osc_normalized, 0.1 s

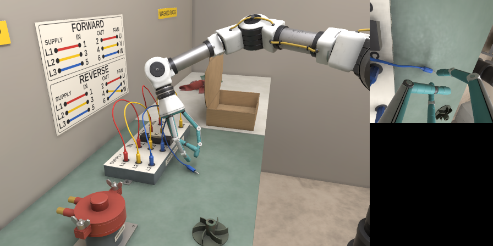R 533 -135 50, -42 18 -89, -81 36 46, 40, tips 0 39 174, 17 10 199, -18 10 199. Base. Camera 313 638 514, 27 -88 -40, -96 -29 0

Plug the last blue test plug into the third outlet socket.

[0.002, 0.003, -0.068, 0.011, 0.020, -0.029, 0.55, 0.000, 0.000, 0.000, 0.000, 0.000, 0.000, 0.000, 0.000, 0.000, 0.000, 0.000, 0.000]
